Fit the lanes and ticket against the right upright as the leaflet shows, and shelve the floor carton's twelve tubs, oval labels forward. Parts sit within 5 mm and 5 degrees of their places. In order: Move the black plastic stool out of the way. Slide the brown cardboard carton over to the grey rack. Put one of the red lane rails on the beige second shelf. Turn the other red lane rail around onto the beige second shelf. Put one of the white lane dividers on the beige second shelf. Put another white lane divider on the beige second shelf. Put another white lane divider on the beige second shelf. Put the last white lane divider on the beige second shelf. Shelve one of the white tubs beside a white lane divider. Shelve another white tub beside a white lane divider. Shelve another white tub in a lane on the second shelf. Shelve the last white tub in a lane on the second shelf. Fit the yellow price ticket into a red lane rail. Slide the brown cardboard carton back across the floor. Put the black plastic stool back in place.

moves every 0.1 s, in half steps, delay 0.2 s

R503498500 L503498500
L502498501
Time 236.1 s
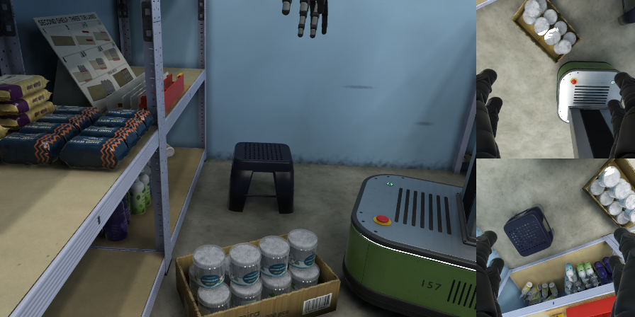C523 R558529559500600500459500409126t518426647i518574647m482574647r482426647e633476547 L536511473500600500541500591126t518574647i518426647m482426647r482574647e609464454

L501500506502502501500
R500500500 L500500510503506502500
L498498516505510504500
L496498525506514505500
L497500533508518506500e502498501
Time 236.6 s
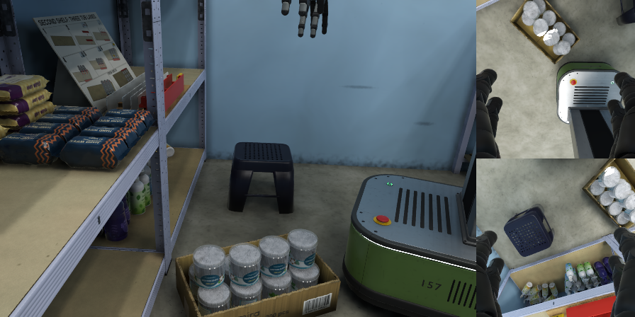C523 R558529559500600500459500409126t518426647i518574647m482574647r482426647e633476547 L535511474499600501543499590126t518574647i518426647m482426647r482574647e609464454

L498504542512522507500e506496499
L500508548517522508500e507498498
L504514554519522508500e511504496
L509518557524522508500e515506494
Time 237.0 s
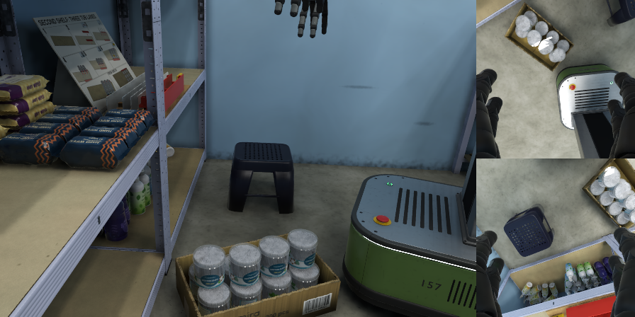C523 R558529559500600500459500409126t518426647i518574647m482574647r482426647e633476547 L534511481496600507554496584126t518574647i518426647m482426647r482574647e609464454

L512522560525522510500e518506494
L512524563529522512500e522506492
L511524564530522513500e523506490
L512522563531520516500e525506491
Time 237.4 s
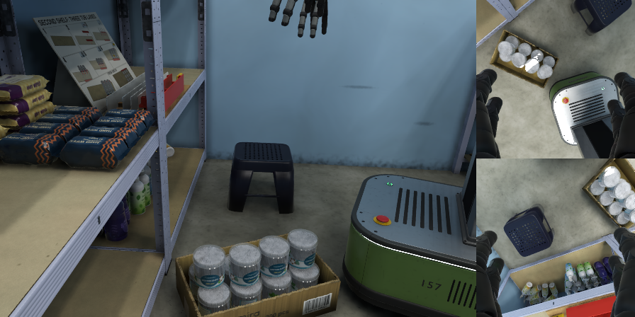C523 R558529559500600500459500409126t518426647i518574647m482574647r482426647e633476547 L535515494493597523568488573126t518574647i518426647m482426647r482574647e612465453

L510518561532518520500e527506488
L507516559532518525500e530506488
L507514553531516529500e531506486
L502512547528512532500e532506485
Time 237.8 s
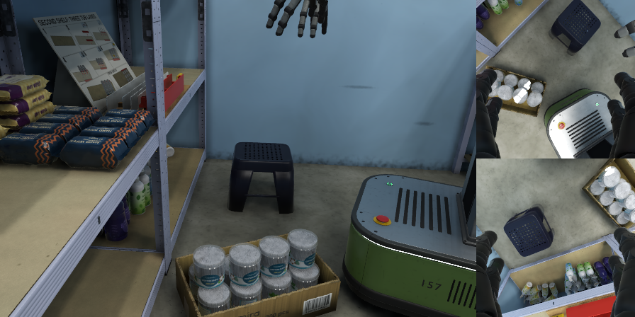C523 R558529559500600500459500409126t518426647i518574647m482574647r482426647e633476547 L537520508487588545580482558126t518574647i518426647m482426647r482574647e616466451

Re500500500 L499510537526508535500e534508483
L496508528522506540500e535504481
L495508516520502543500e537502478
Re500500500 L493508502514498547500e537504478
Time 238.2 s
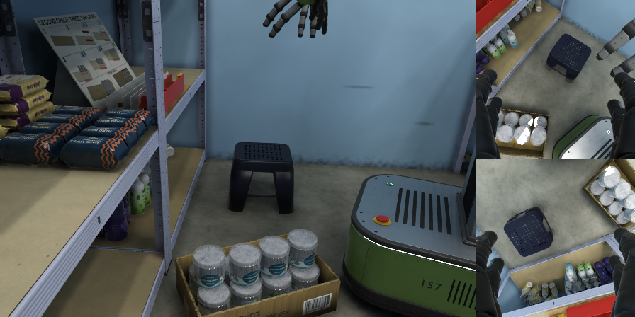C523 R558529559500600500459500409126t518426647i518574647m482574647r482426647e633477547 L536522519474574563588491547126t518574647i518426647m482426647r482574647e622468448

L490506487509492547500e536502477
Re500498500 L489508471502488550500e537500475
L490512454495484549500e537498473
Re500498500 L492512438488478549500e535496471
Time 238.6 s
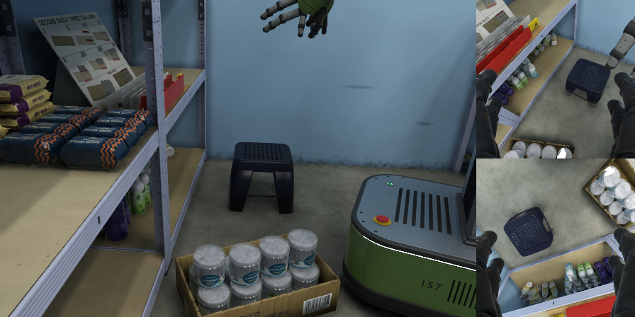C523 R557529559500600500459500409126t518426647i518574647m482574647r482426647e633477547 L534523521453556569587515547126t518574647i518426647m482426647r482574647e629468444

Re500496500 L495512422482474546500e535494469
L501514407473472545500
L506516391466468540500
Re500498500 L510510383465464536500e526490470
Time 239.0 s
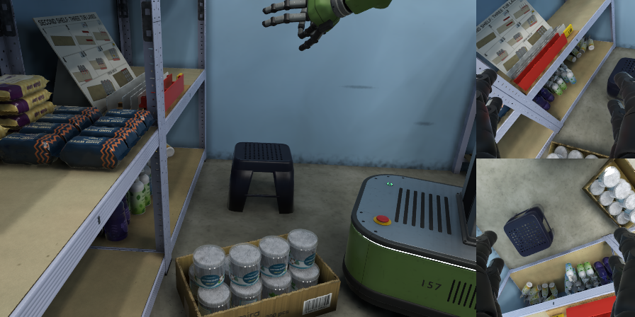C523 R558529559500600500459500409126t518426647i518574647m482574647r482426647e633476547 L531525508428540556569547555126t518574647i518426647m482426647r482574647e637467438

L501500384472458529500e514494473
L479484397491446518500e491502483
L453470433518440506500e461510498
L441474475542442492500e442516513
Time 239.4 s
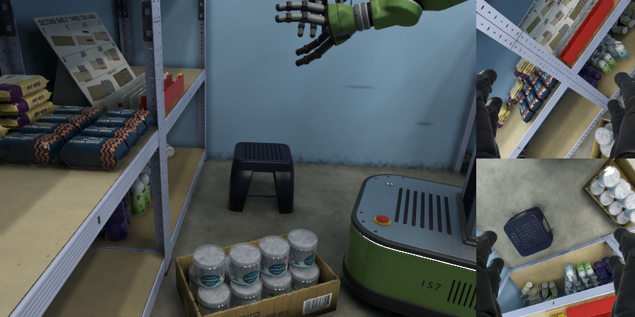C523 R558529559500600500459500409126t518426647i518574647m482574647r482426647e633476547 L531527485409530528540574554126t518574647i518426647m482426647r482574647e643466433

L449488511553448481500e436516524
L465502536554454473500e438518528
L482512549553460465500e441512533
L495520549550462458500e451510537
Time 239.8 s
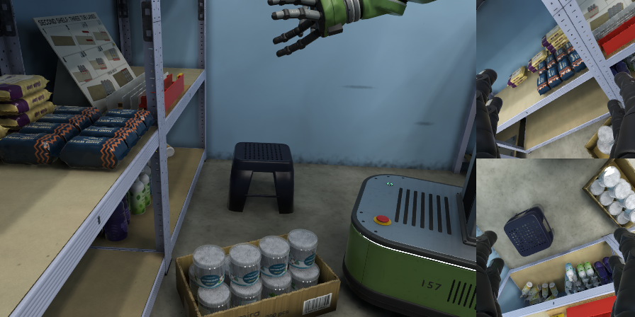C523 R558529559500600500459500409126t518426647i518574647m482574647r482426647e633475547 L521522476405531497516557581126t518574647i518426647m482426647r482574647e633468434

L506526528544456453500e458508541
L511530489534450450500e468506541
L514526453524446450500e475504539
L520522432518448454500e480502532
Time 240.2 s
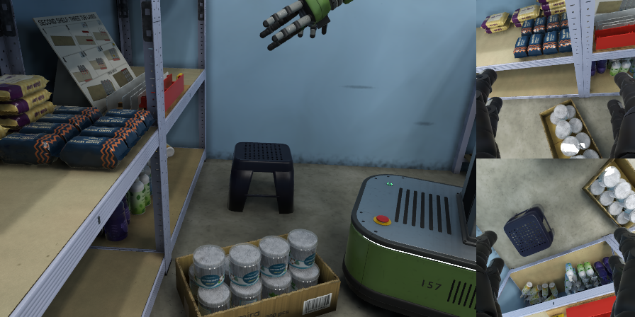C523 R558530559500600500459500409126t518426647i518574647m482574647r482426647e633475547 L519528484420559486498521598126t518574647i518426647m482426647r482574647e623471442

L524518433516452457500e482502526
Re500498500 L527512445518458461500e480506525
L529506459520462462500e478506521
Re500498500 L527502472521466466500e478504518
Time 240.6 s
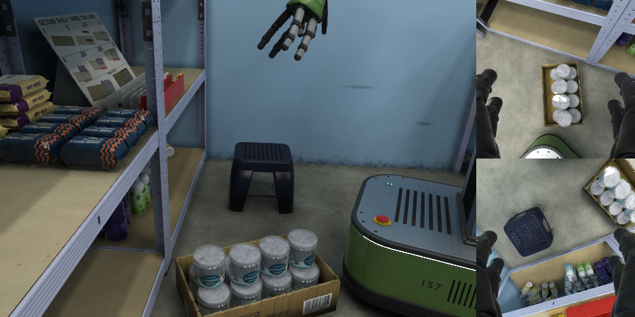C523 R558529559500600500459500409126t518426647i518574647m482574647r482426647e633476547 L524534473453584474468511594126t518574647i518426647m482426647r482574647e618471448

L524496483521472470500e479502514
Re500498500 L521492489521478476500e481502511
L516490495522482479500e483502509
L514490498519484482500
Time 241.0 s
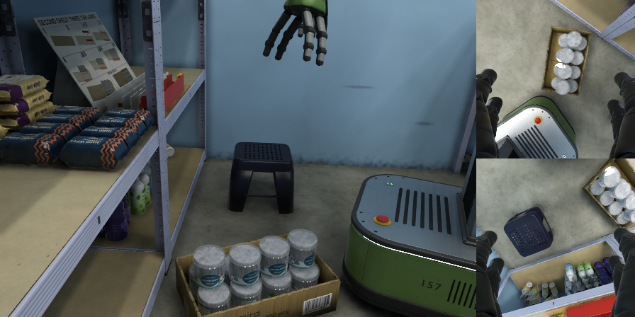C523 R558530559500600500459500409126t518426647i518574647m482574647r482426647e633475547 L531535468481596481448507585126t518574647i518426647m482426647r482574647e615472452

L510488500517486485500
L509488502514490488500
L506492502509494492500
L503494502506496495500
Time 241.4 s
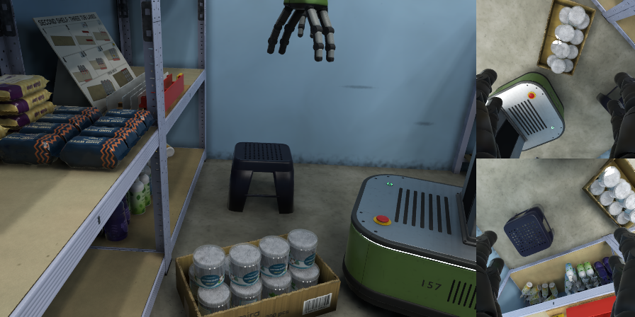C523 R558529559500600500459500409126t518426647i518574647m482574647r482426647e633475547 L534533468496600494439502579126t518574647i518426647m482426647r482574647e612472453

hold
hold
L503498500
hold
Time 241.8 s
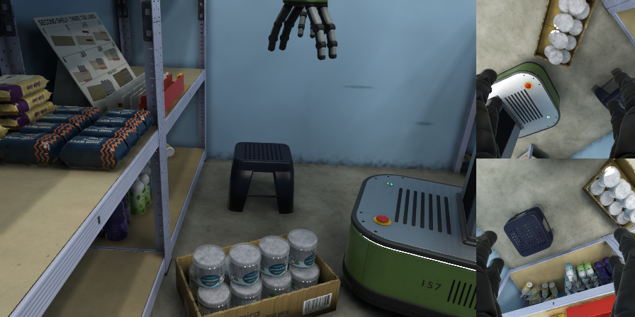C523 R558529559500600500459500409126t518426647i518574647m482574647r482426647e633475547 L535532468500600500437500577126t518574647i518426647m482426647r482574647e611472453

hold
R503504500 L501504498
R503510500e500512500 L501510498e497512500
R500516500e500520500 L502516501e499520502
R500522500e499526502 L502522501e500526500
R500528500e500530500 L500528500e500530500
